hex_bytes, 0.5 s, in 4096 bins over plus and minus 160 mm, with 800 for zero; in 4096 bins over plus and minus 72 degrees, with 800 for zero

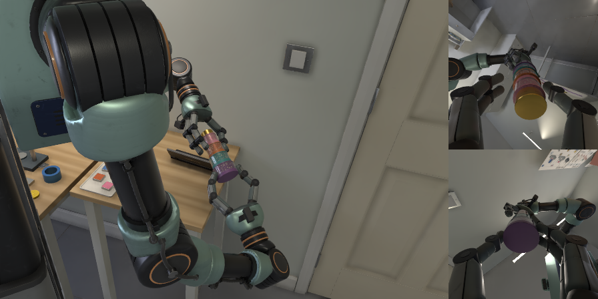R 45 566 680, -42 -43 80, -91 17 -39, 47, tips 0 -36 145, 12 27 146, -12 28 146. L 10 528 744, 44 44 -78, 69 39 61, 64, tips 0 41 145, 12 -40 146, -12 -40 147. Base. Camera 804, 4 58 81, 100 -7 0

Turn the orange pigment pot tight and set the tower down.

800800800800800800BF980080080080080080080080080080480283E8008008007CF800800800800800800800800800800800800
